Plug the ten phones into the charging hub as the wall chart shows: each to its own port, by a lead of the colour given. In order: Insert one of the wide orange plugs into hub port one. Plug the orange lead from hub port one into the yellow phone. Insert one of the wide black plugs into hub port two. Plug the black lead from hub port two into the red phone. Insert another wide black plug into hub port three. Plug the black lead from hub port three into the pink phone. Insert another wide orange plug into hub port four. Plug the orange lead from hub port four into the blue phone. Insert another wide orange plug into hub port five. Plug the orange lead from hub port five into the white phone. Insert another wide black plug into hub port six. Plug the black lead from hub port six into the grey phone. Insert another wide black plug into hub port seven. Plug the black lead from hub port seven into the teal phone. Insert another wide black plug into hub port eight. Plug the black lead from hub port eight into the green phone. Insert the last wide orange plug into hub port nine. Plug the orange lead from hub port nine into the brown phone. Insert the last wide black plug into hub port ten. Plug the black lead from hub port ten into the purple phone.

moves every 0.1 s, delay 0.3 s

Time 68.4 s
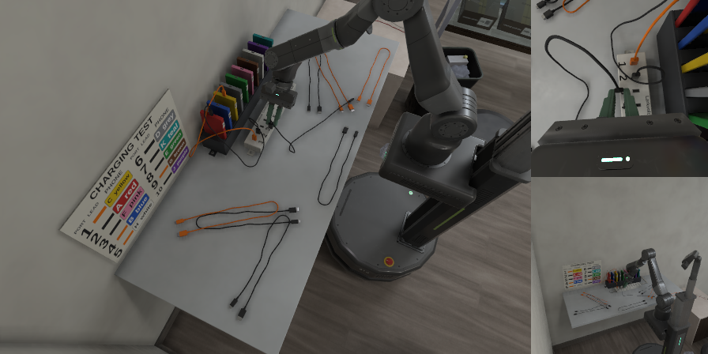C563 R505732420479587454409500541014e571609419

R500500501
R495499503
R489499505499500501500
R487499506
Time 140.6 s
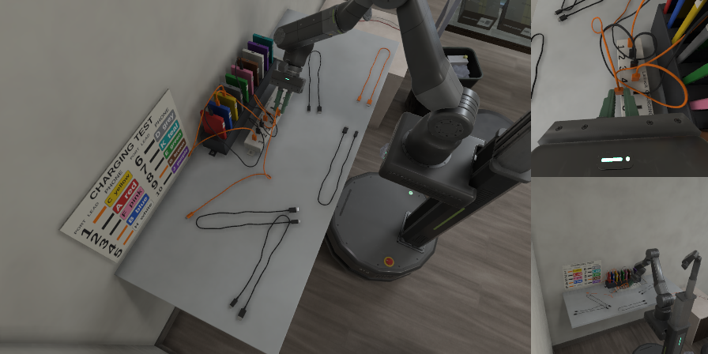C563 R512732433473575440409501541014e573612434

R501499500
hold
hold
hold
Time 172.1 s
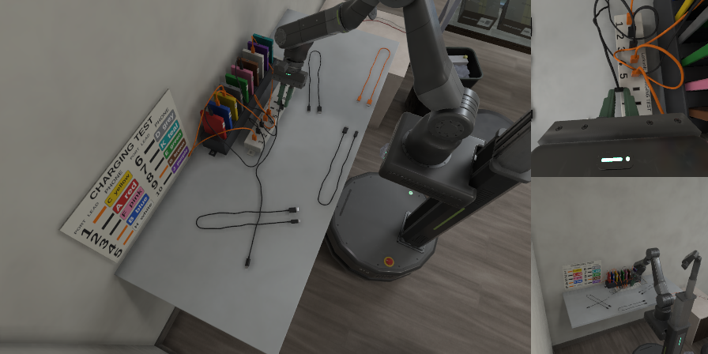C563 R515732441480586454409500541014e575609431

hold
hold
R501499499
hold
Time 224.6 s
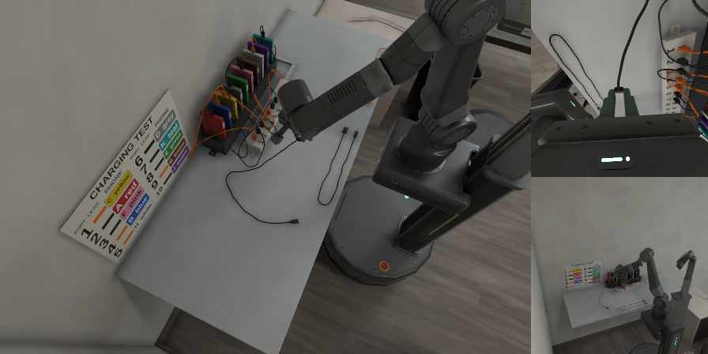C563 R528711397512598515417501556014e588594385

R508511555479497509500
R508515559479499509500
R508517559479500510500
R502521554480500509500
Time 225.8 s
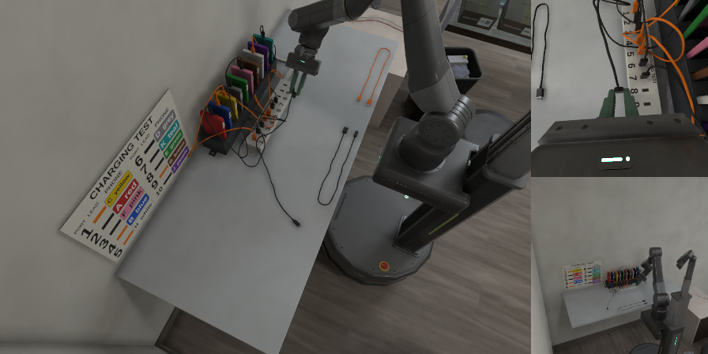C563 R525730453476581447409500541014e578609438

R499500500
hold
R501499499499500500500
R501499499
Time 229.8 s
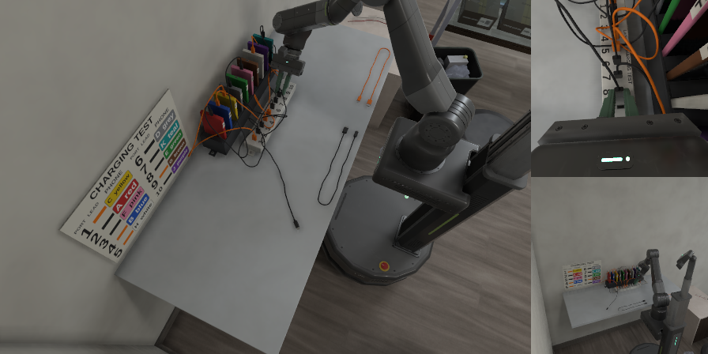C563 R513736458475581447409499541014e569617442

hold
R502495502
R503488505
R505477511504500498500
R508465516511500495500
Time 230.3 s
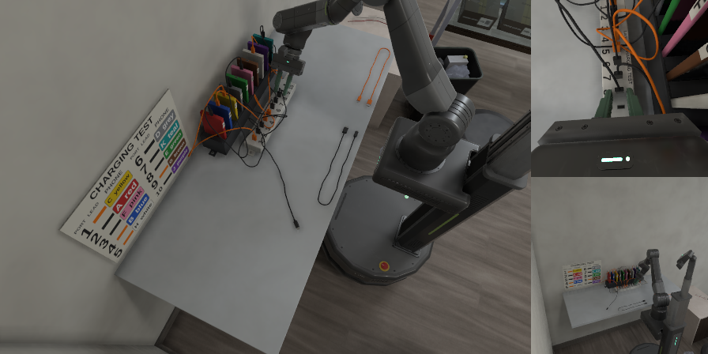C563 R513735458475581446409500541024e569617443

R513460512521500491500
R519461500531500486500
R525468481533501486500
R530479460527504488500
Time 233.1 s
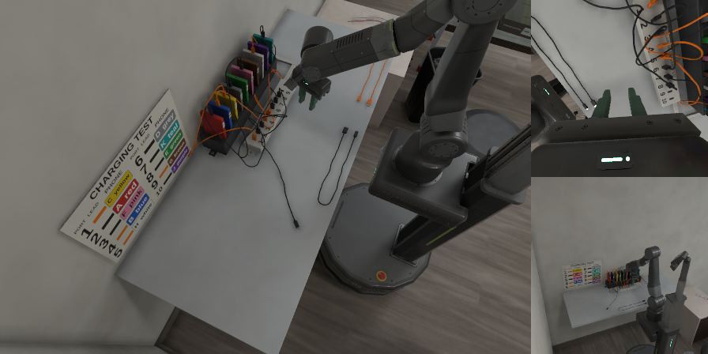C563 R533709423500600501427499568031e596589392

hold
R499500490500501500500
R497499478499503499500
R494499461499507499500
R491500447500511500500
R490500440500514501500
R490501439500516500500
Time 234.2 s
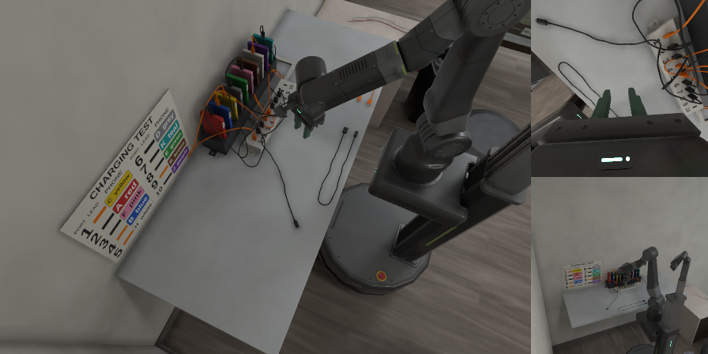C563 R528709393501600501444500583031e596589382

R490519447510516468500
R492520449509515465500
R492521448507514465500
R492522448505512468500
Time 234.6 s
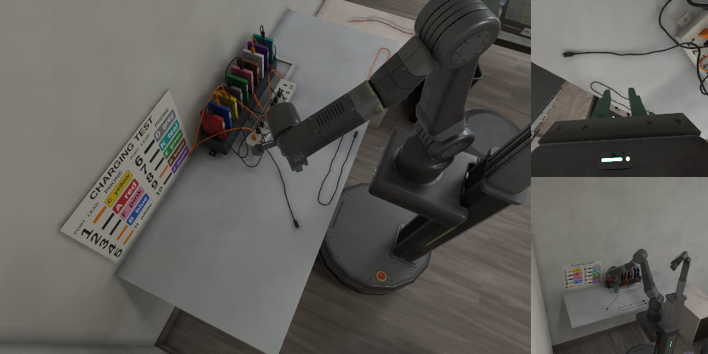C563 R523714367527596509469500595031e577597369

R497525459502509477500
R503527472500505487500
R507522487500503494500
R507517497
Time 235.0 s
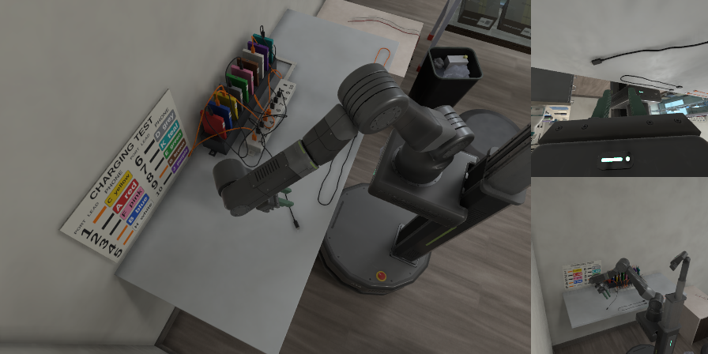C563 R518723344572569509489499599031e549624352

R506511501
R504506501
R502503500
hold
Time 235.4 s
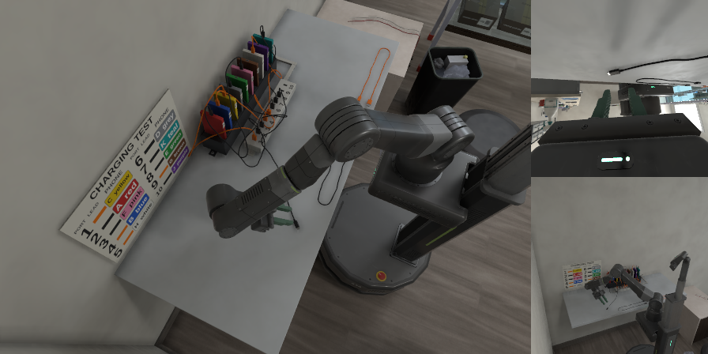C563 R520733337580560505494499600031e542636347

hold
hold
hold
hold
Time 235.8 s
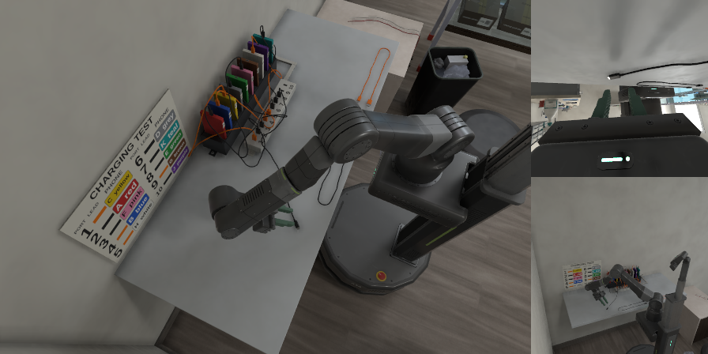C563 R521735337580560505494500600031e541637347

R501499502
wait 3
R503501500499511500489
R505503500499524500500
R505504501500533500500
R504504499500539500500
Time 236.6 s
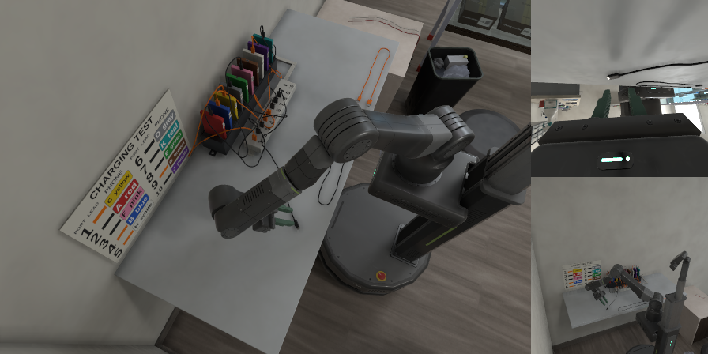C563 R521735337580560505494500600031e541637347

R504504499500542500500
R505503500500543501500
R505504499500543501500
R505505499500540500500
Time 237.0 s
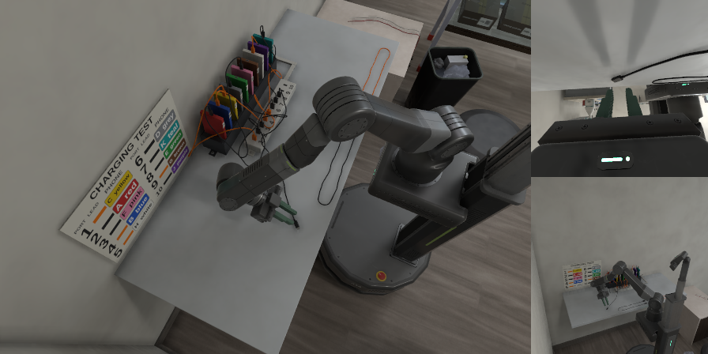C563 R522737337574560468539500592020e541631359

R505508499500528500500
R505510498500515501500
R503509497500506501500
R503506498500502500479
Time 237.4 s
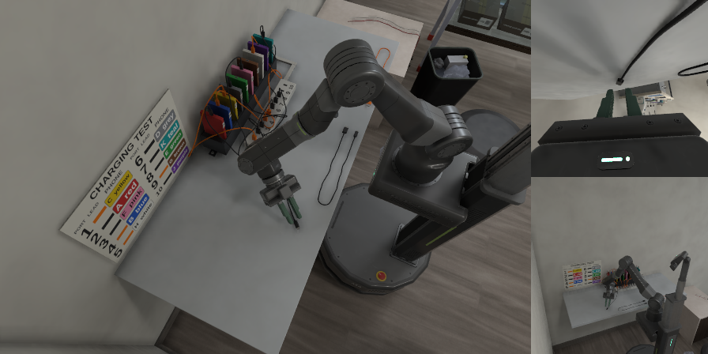C563 R524740336540560431586500550020e545622373

R502503499
hold
hold
hold
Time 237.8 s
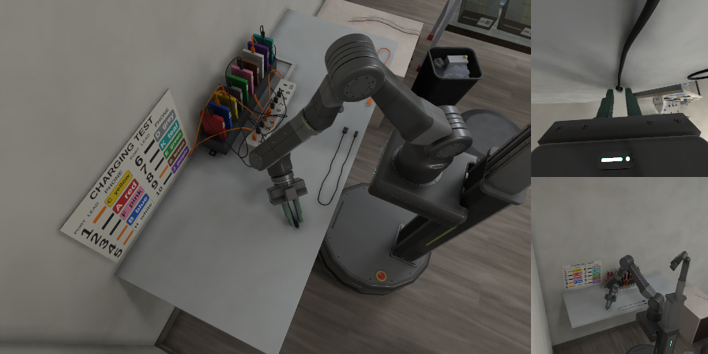C563 R525744335530560426593500537020e545622374

hold
R501493501
R501485504
R500473509502501501500
R498465515505503502500
R498461528510505504500
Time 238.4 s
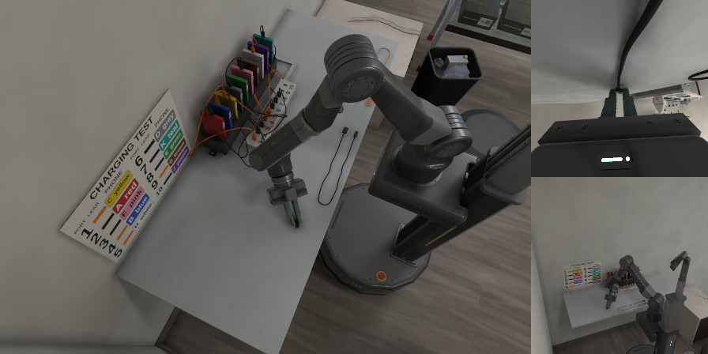C563 R525743335530560426593500537011e545621374

R498462541514507505500
R498462549517509505500
R498463551519511505500
R499464552522511505500
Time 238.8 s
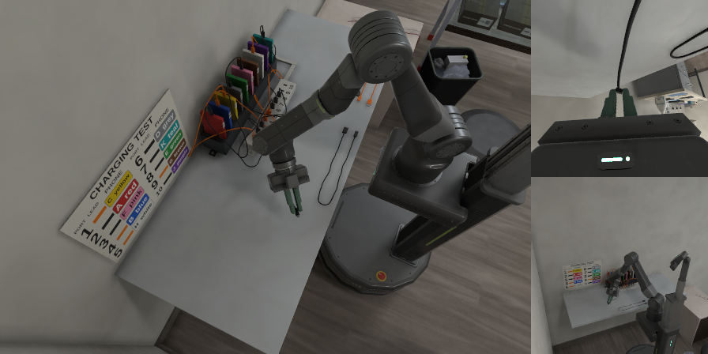C563 R524729342524567430594500533011e558609378

R498464552524511505500
R497464552525511504500
R497465552526511502500
R495466552526510501500
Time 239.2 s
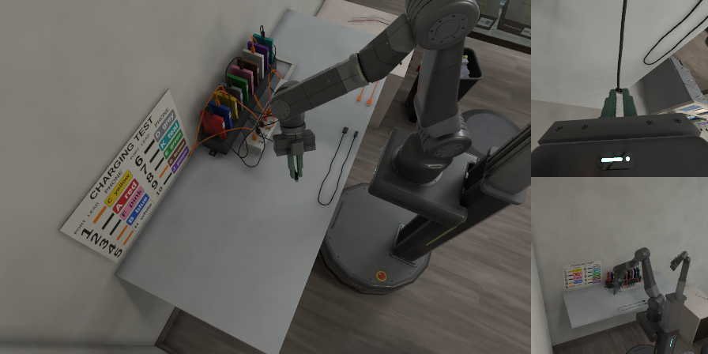C563 R523713364509585449598500518011e581594383

R492468553527508501500
R486474555527506501500
R480480556527504500500
R474488556526502499500
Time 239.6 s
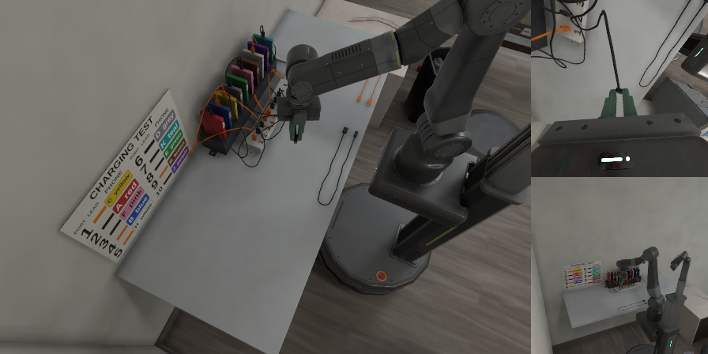C563 R522697387501599483600500502011e598588384

R469494555524500499500
R466498553523500499500
R466501551522500500500
R467509542519499500500
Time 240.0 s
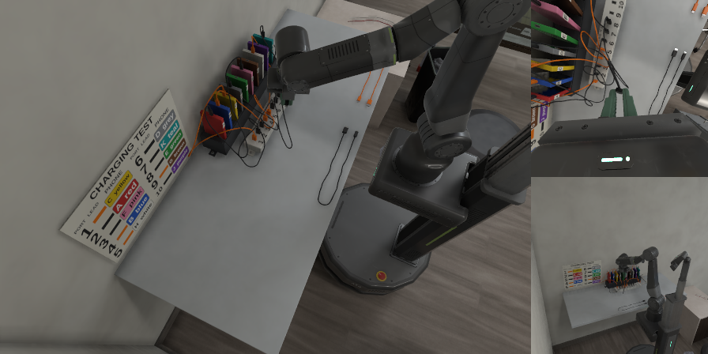C563 R514688411501598522600500495011e594589384

R469517531516499500500
R472521520512500500500
R475520513507500500500
R478513510503499500500
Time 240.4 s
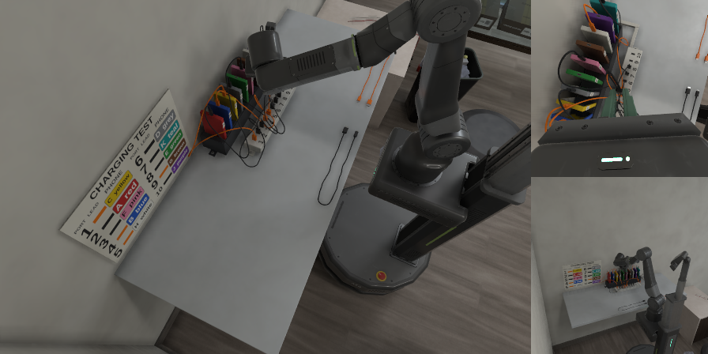C563 R500689433503587550600500495011e578596387

R482507508
R488503506
R493501504
R497499502
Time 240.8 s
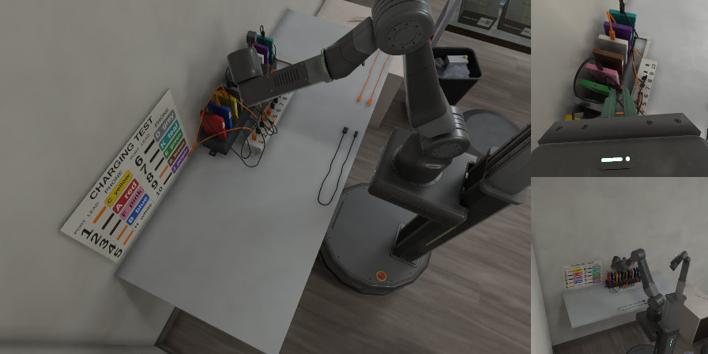C563 R488697440503580560600500495011e564604388

hold
R501500500
hold
hold
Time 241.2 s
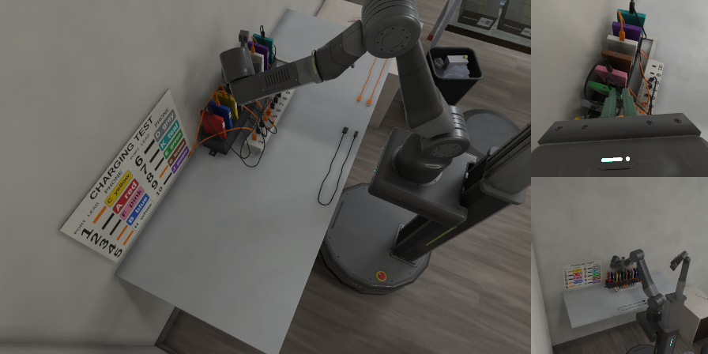C563 R484698442503580560600500496011e561607389

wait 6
R495500504
R489500506
R487500507501500500500
R488500507
R491500505
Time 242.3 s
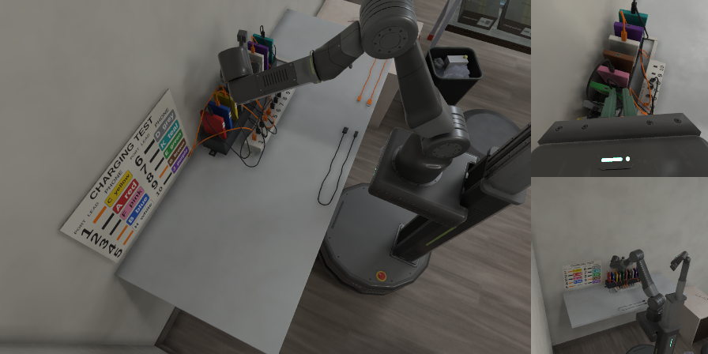C563 R482698443503580560600500496011e560607389

R494500504500500500500
R497501502
R499502501
R500502500
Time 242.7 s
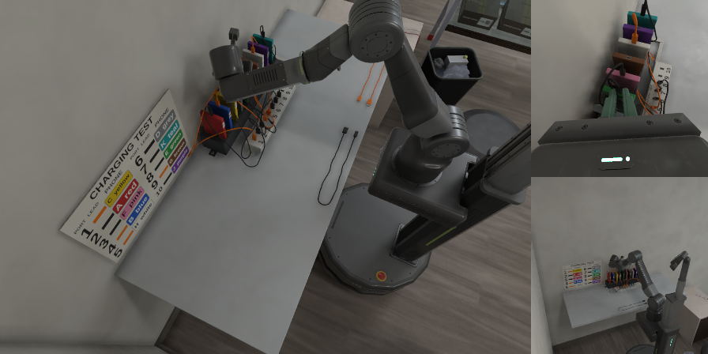C563 R477698445503579561600500495011e555611391

R501503500
R501505500
R501508501
R501510501
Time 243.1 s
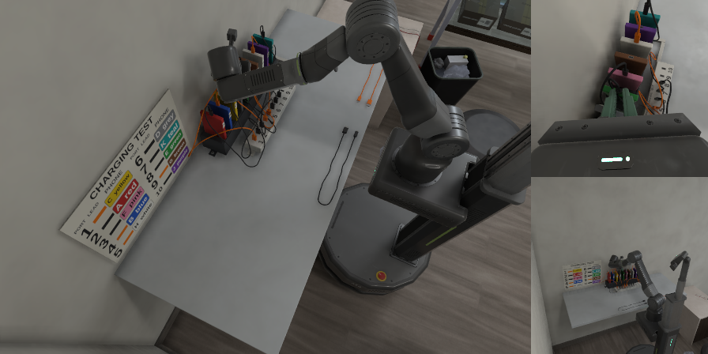C563 R476700446503579561600499495011e554612391

R501511500
hold
R502508501
R502503501
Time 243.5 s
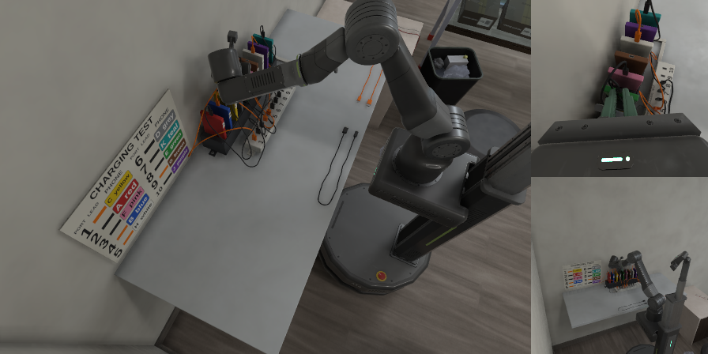C563 R476701446503579562600500495011e553613391

R502499501
R502498501
hold
hold
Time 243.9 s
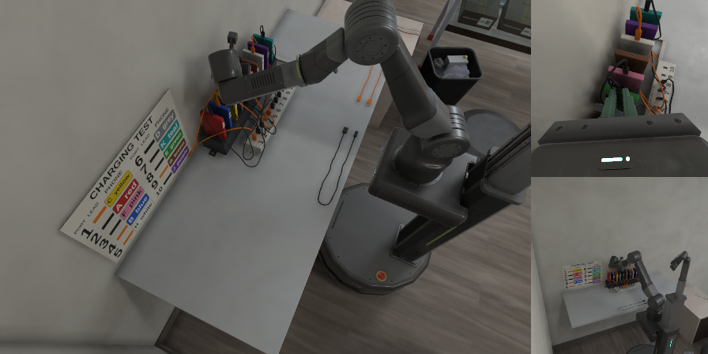C563 R476701445503579561600500496011e553613391

hold
R501499500500500500510
R501499500500500500509
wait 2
R501498500
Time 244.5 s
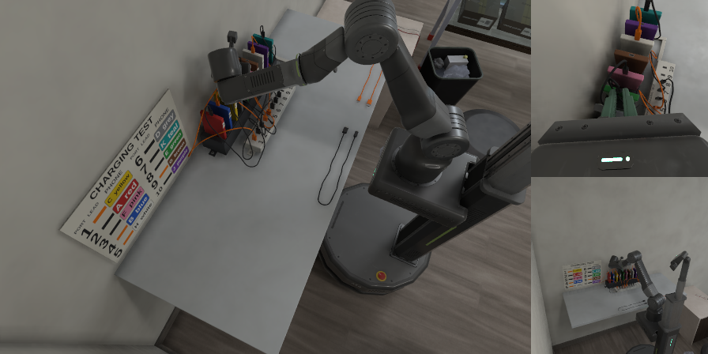C563 R476701446503580560600499495011e553613391

R501492497
R501484492500500501500
R501472485
R501462480498500501500
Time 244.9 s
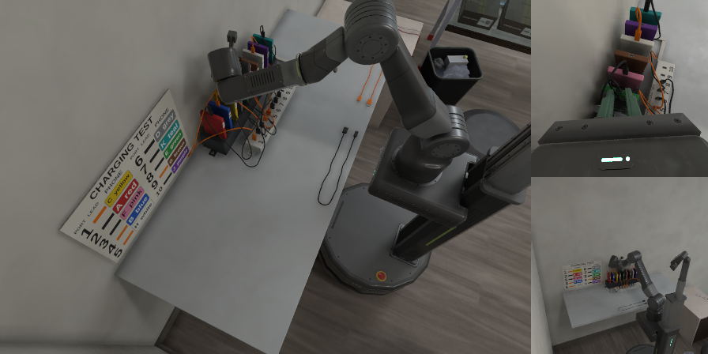C563 R476701445503580560600499495020e553613391

R501457478493500500500
R506457479489500500500
R523465488486501501500
R542475500484502501512
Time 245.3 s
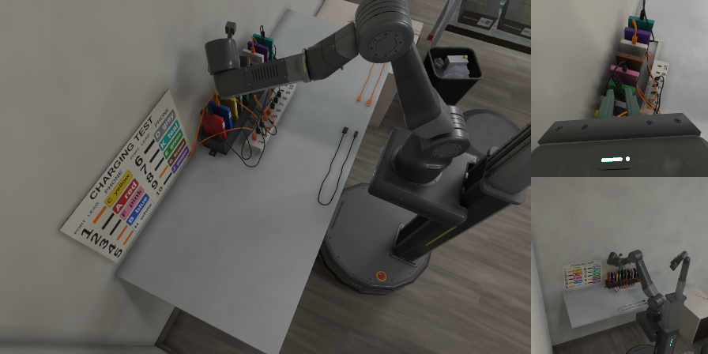C563 R476687438502581558600501496020e558609388

R556486510481503501500
R562496516480504501500
R564500518479505501500
R564501518478505501500
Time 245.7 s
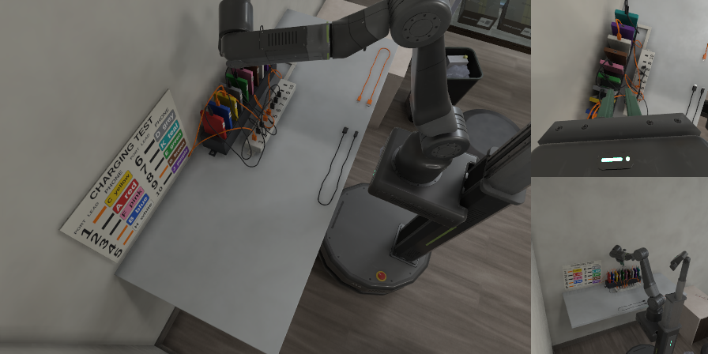C563 R488674434502592539600501494020e571600389

R564504518478505502500
R563509517477506502500
R562514517476506503500
R560519517476506504500
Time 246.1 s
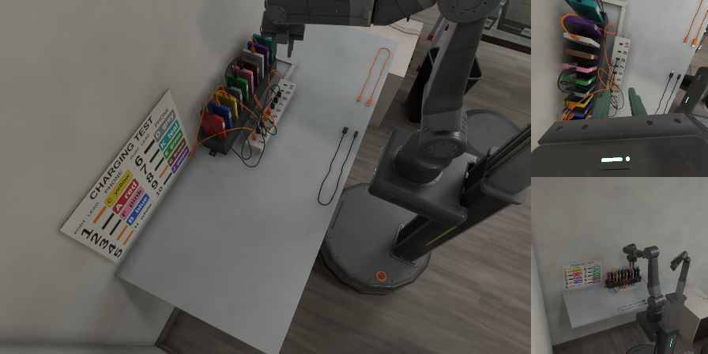C563 R516674442500600508599501487032e592590395

R558524516477506504500
R556528516478506504500
R554533515478506505500
R552537514478506505500
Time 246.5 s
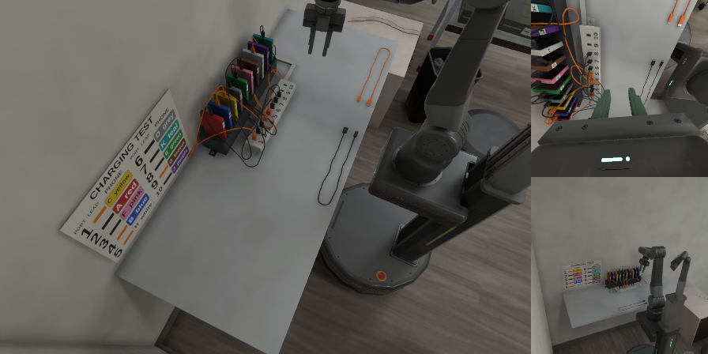C563 R542681449493596473597501478032e604588400

R550539514480505505500
R549540513481505506500
R548541512482505506500
R548541513484504505500
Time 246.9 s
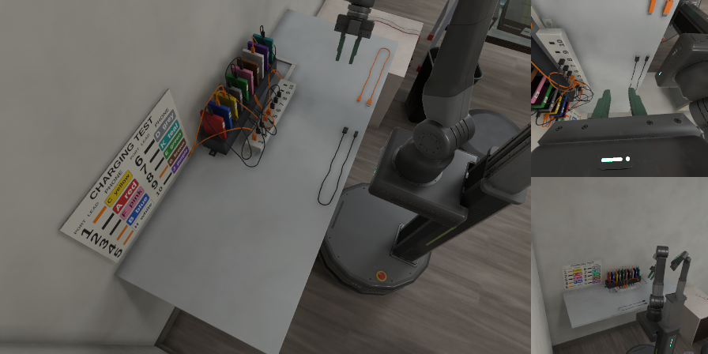C563 R566696455481580444595501469032e604591416

R548541513486503505500
R546540511488503504500
R537539505492502503500
R525536500496501501500
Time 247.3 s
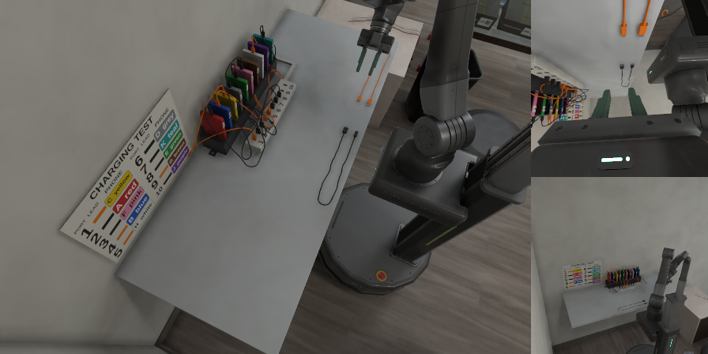C563 R587714461469560427592501462032e607603443

R511527495498500500500
R501519492
R498512492
R498507495
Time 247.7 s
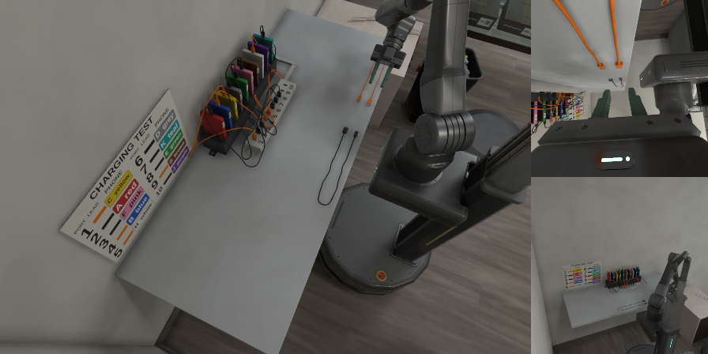C563 R601731463464550421591501458032e614619463

hold
hold
hold
hold
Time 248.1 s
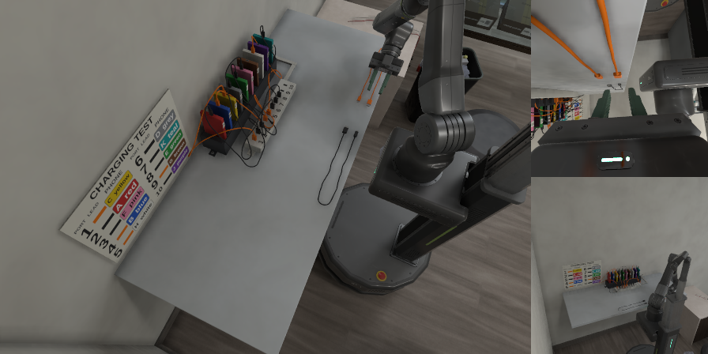C563 R601736460464550421591500459032e614622466

hold
R499500498
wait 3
R499503496500500500493
R498507494
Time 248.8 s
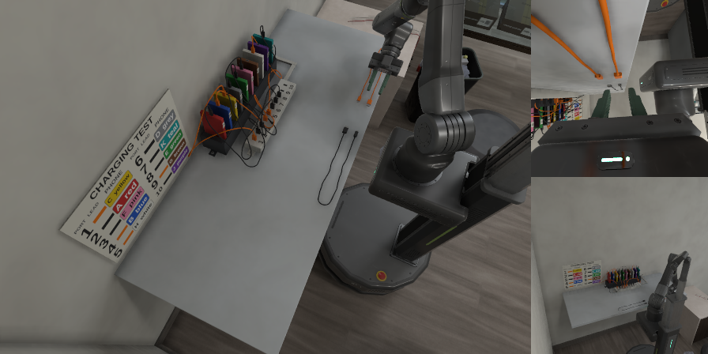C563 R600736460464550421591500459032e613622466

R496510493
R496511492
R496511492
R497510493
R498508494
